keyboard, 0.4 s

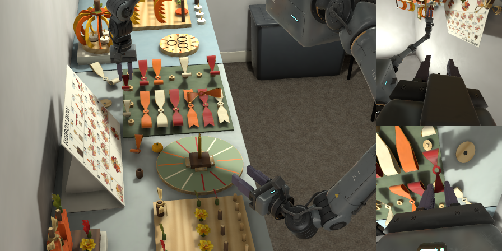R -257 1178 1884, 0 100 0, -100 0 -9, 27. L 128 1046 1165, -62 -4 78, -78 0 -62, 43. Base. Camera 1255, -1 60 80, 100 2 0

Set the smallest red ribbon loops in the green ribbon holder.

R> f28 w1 k3 e1 x7
